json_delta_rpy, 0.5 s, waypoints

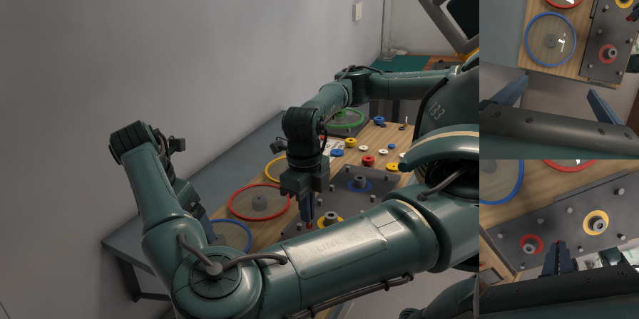R 335 90 970, -1 -1 -100, -11 -99 1, 4. L 482 295 1031, 0 -28 -96, -100 0 0, 110. Base. Camera 17 674 1478, 56 -68 -48, -81 -58 -12

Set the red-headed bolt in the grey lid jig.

{"right": {"position": {"x": -6.7, "y": 82.0, "z": -15.0}, "rotation": {"roll": 0.0, "pitch": 0.0, "yaw": 2.0}, "grip": 0.00}, "left": {"position": {"x": 0.1, "y": 0.2, "z": -0.2}}, "base": {"forward": -0.1, "left": -0.1, "turn_left": 0.0}}
